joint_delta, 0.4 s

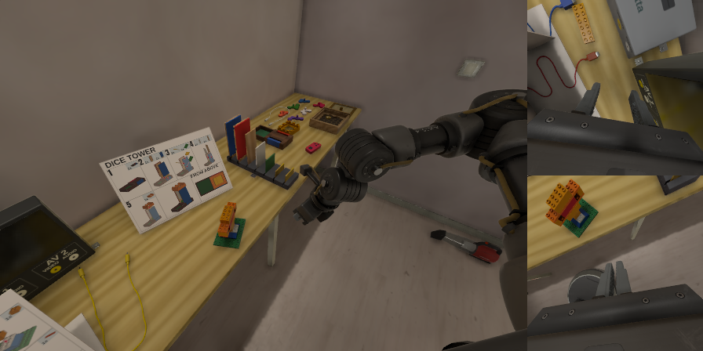R joints 99 40 -108 131 -62 -22 -37, 478 -184 202, 35 24 -91, 55 -83 -1, 6. L joints 116 83 -131 101 -81 -13 26, 350 650 153, -4 24 -97, 99 15 0, 52. Torso joints 777. Base. Camera 133 -15 699, 73 -13 -67, -18 -98 0

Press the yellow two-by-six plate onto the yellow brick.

R500500500500500500500502 L446564487410531463538500 B500500500
